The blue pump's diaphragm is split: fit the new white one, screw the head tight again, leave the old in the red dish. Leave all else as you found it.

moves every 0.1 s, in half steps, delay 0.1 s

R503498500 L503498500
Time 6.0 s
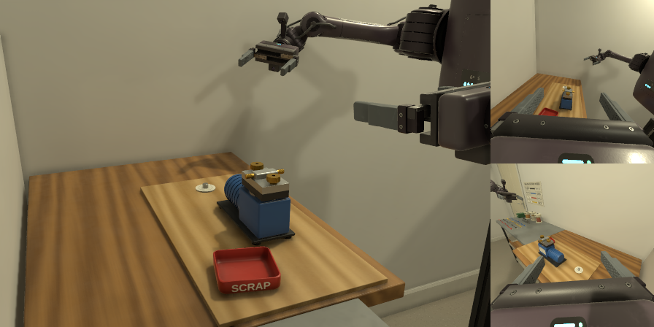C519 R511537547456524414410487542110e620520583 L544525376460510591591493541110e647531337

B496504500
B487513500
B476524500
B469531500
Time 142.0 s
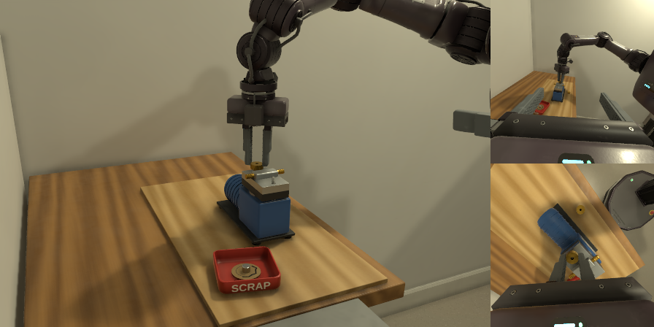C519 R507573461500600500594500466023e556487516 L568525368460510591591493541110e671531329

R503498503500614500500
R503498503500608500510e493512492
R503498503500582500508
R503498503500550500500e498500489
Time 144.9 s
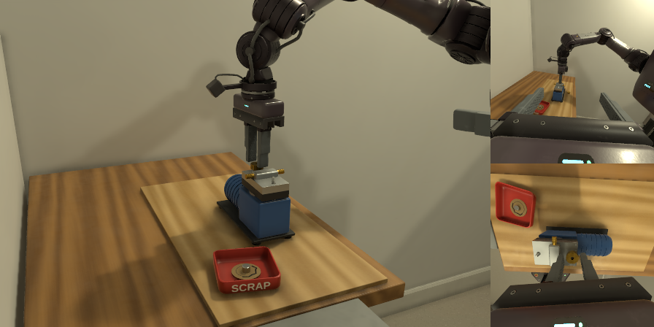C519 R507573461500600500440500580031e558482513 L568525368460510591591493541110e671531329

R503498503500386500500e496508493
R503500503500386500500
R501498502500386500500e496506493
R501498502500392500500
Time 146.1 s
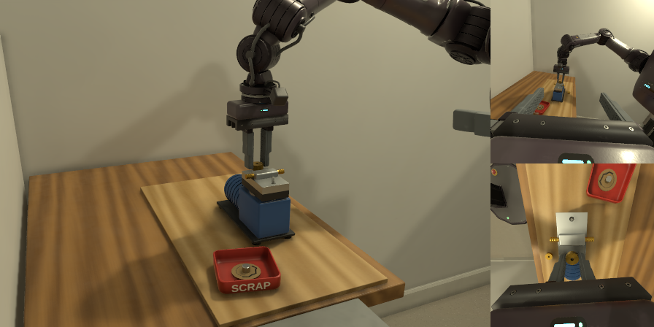C519 R507574461500600500412500453024e557483513 L568525368460510591591493541110e671531329

hold
R503498500500502500500
R503498500500514500500
R503498500498534501500
R503498500498566501500
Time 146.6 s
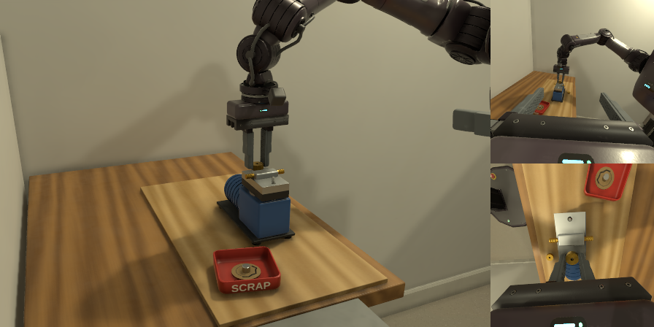C519 R507574461500600501408500461024e557483513 L568525368460510591591493541110e671531329

R503498500500592500500
R501498502498604501500
R501498502498606501500
R501498502498606501500e495512497
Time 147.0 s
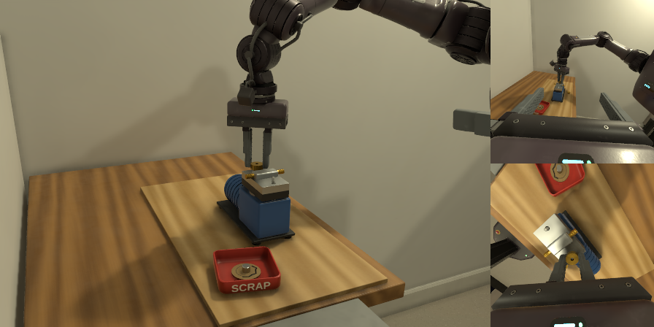C519 R507574461500600500404500529024e556487515 L568525368460510591591493541110e671531329

R501498502500606500500e496504490
R501498502500606500500
R501498502500606500500e499500493
R501498502500606500500
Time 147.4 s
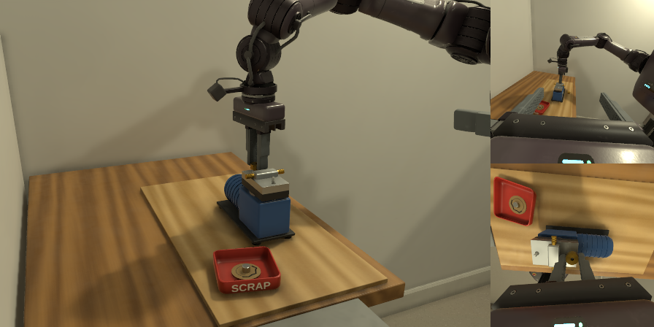C519 R507574461501600500455500589024e555489516 L568525368460510591591493541110e671531329

R501498502501606502500e499498490
R500498503501608502500
R500498503501604502500e499498490
R501498502500594500500
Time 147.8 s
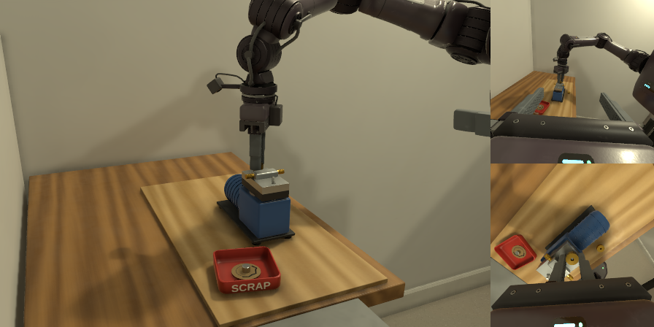C519 R507574461500600500533500594024e555489516 L568525368460510591591493541110e671531329

R504498502500582500500e496506493
R503498503500576500500e499496490
R503500503500574500500
R503500500500572500500
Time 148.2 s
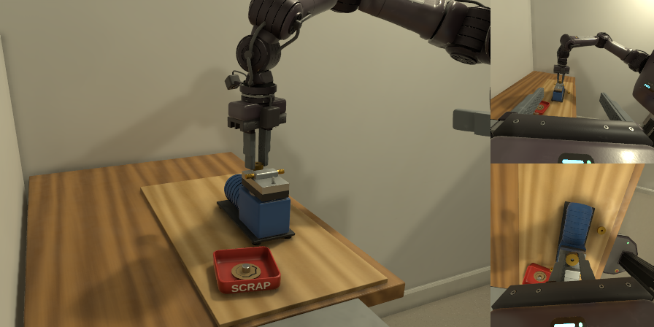C519 R507574461500600500581500559024e555488516 L568525368460510591591493541110e671531329

R501500502500568500500e498502491
R501500502500560500500e501492489
R501498502500554500500
R503498503500546500500
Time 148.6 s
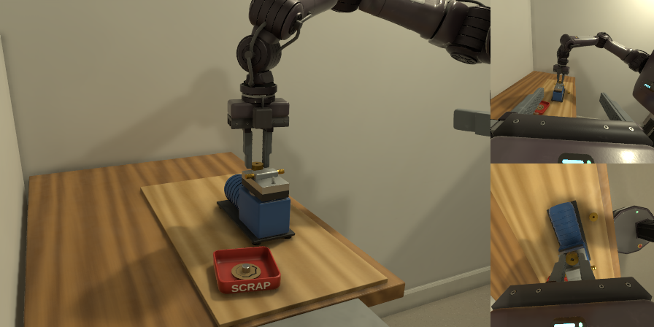C519 R507574461500600500599500516024e555488515 L568525368460510591591493541110e671531329

R503498503500536500510
R501498502500520500507
hold
hold
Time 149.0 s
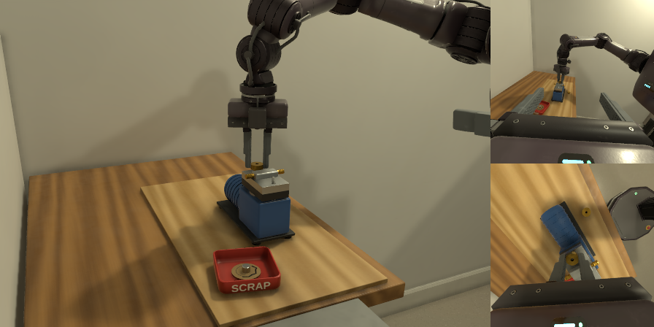C519 R507574461500600500600500494023e555489516 L568525368460510591591493541110e671531329

hold
R503500503
hold
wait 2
R505478506500488500500e509476495
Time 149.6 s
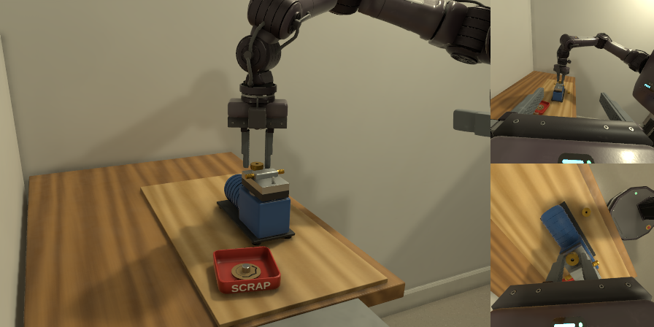C519 R507574461500600500600500494031e555489516 L568525368460510591591493541110e671531329

R510460515500472500503e515462503
R525462534498444501500e521464527
R537478555500418500506
R538498559500406500500
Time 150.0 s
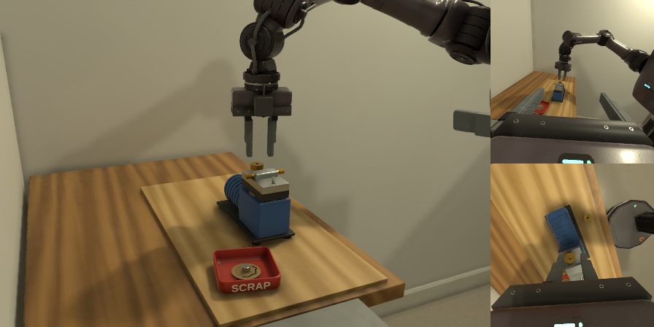C519 R509568465500600500598500518031e558483520 L568525368460510591591493541110e671531329

R534518555500402500507
R529534546500400500500
R526544536502400499500
R521552527502400499500e496532522
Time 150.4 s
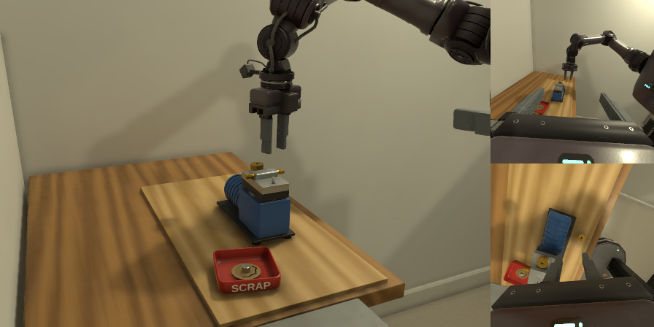C519 R517572476499600500561500579038e563482532 L568525368460510591591493541110e670531329

R517558522500402500500e491542521
R513560518500410500500e491542514
R508558512500420500500e488540505
R505550506500440500500e489532499
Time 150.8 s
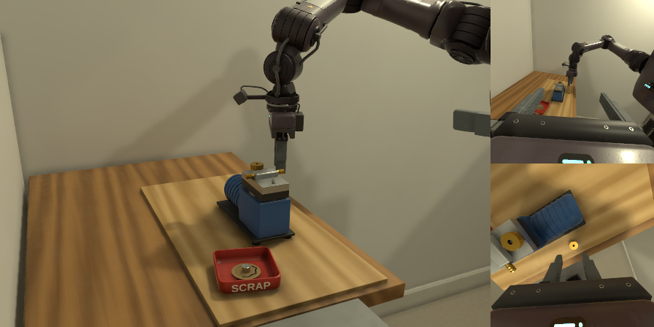C519 R520584481500600500492500600038e562490537 L568525368460510591591493541110e671531329

R504538502498458501500e490530498
R503528503498476501500e492526497
R503518503500492500500e493518495
R503508500
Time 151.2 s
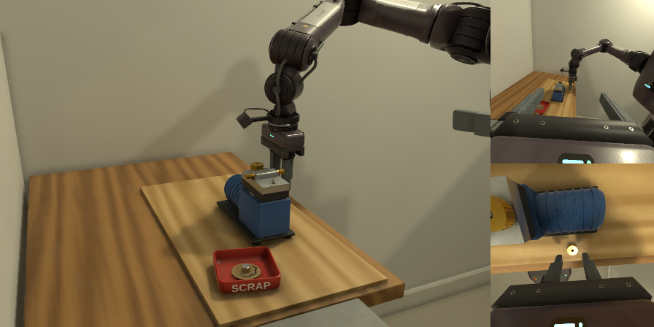C519 R521594482500600500459500591038e561497538 L568525368460510591591493541110e671531329

hold
hold
R501498502
R501502502
R500514500
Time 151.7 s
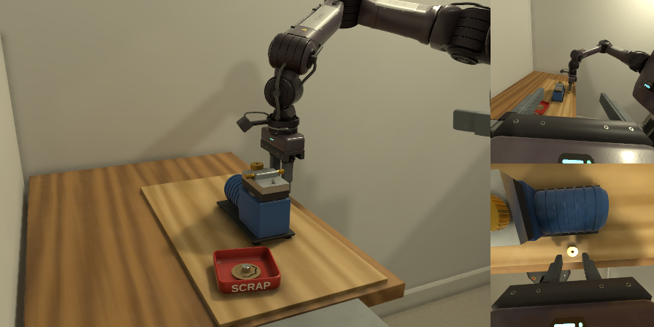C519 R521595482500600500458500591038e561498538 L568525368460510591591493541110e671531329

R500528500
R500534500
R501532502
R501522502e495520497
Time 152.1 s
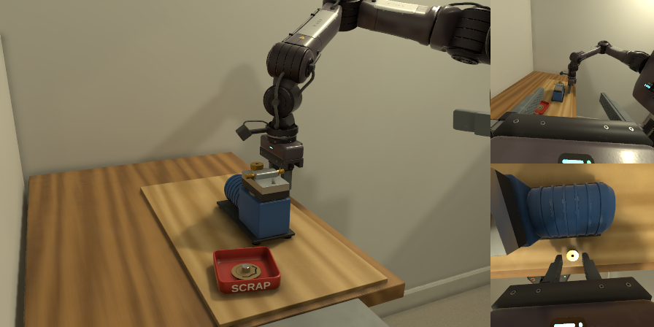C519 R520600482500600500458500591038e559500537 L568525368460510591591493541110e671531329

R501514502498498501476e496522498
R501508502
hold
R503498500
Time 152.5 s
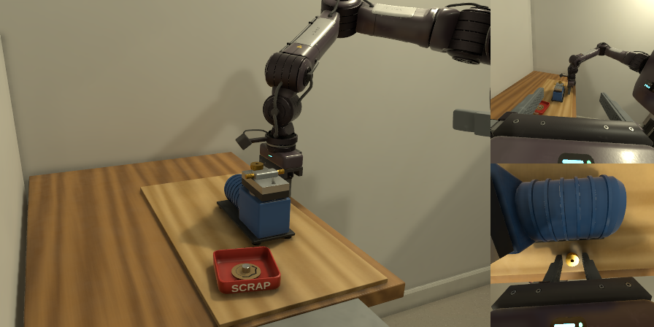C519 R520604482500600500457500590038e559503537 L568525368460510591591493541110e671532329

hold
hold
hold
hold
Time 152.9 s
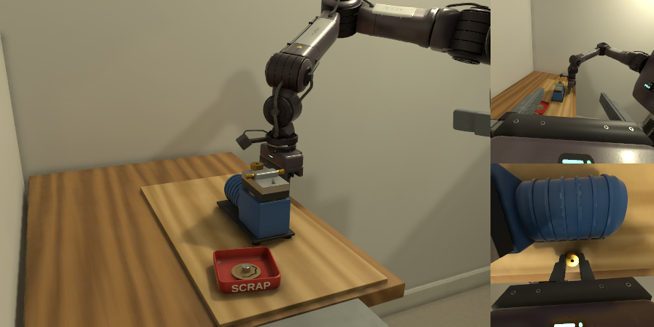C519 R520604482500600500457500590023e559503537 L568525368460510591591493541110e671532329

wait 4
R502498499
hold
hold
hold
R503474500500490500500
R503444500500476500500
